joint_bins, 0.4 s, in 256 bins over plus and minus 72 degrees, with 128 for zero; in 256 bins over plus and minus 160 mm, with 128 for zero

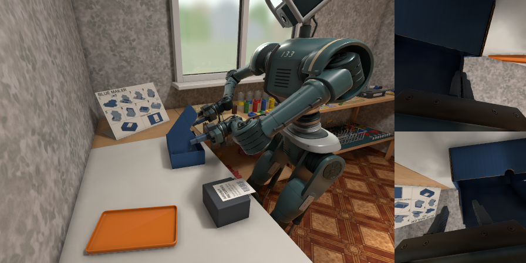R joints 35 68 -80 132 -28 -59 90, 436 -228 132, 92 10 -37, -15 98 -11, 55. L joints 59 8 -108 102 -17 -105 109, 460 -14 119, 96 10 -25, -11 99 -2, 2. Torso joints 417. Base. Camera 536 751 495, -12 -91 -40, -99 14 -3

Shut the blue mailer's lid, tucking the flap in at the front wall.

162 142 125 128 206 145 46 129 128 128 128 128 128 128 128 0 128 128 128 128
